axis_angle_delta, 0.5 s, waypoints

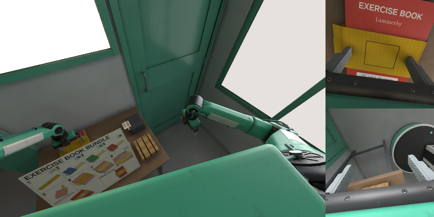R 429 -255 179, 0 0 -100, -98 -17 0, 110. L 564 493 37, -2 4 -100, 42 -91 -4, 110. Base. Head -15 50. Camera 128 -20 787, 61 -16 -77, -25 -97 0

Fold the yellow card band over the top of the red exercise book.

right position: 0.1 0.1 0.0; rotation: -0.71 0.69 -0.15 0.3
left position: -0.4 0.5 -0.7; rotation: 0.79 0.61 -0.01 1.9; gripper: 11.0
base: 0.0 0.0 0.0
